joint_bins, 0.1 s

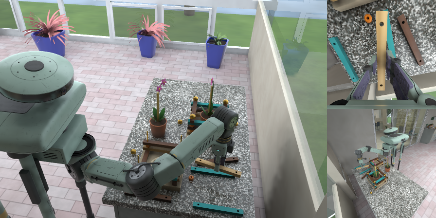R joints 34 111 -77 78 -72 106 -115, 772 83 94, 1 0 -100, 27 96 0, 19. Torso joints 610. Base. Camera 688 -748 967, -14 80 -59, 99 17 0

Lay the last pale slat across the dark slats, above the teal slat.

132 133 130 134 136 128 161 0 128 128 128 128
